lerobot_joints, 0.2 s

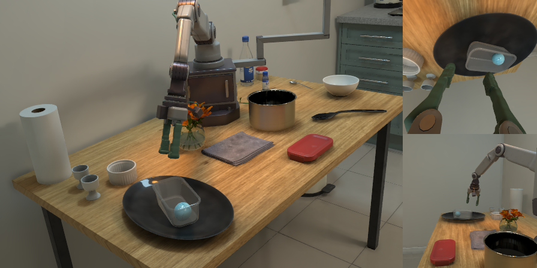R joints 11 61 67 -17 32 -110, 591 -149 144, 32 -22 -92, 89 40 22, 60. Camera 1663 -66 657, -91 1 -40, 4 100 -8
{"j1.pos": 10.9, "j2.pos": 61.3, "j3.pos": 66.6, "j4.pos": -17.2, "j5.pos": 32.0, "j6.pos": -109.9, "grip.pos": 60}

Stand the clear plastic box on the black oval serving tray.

{"done": true}
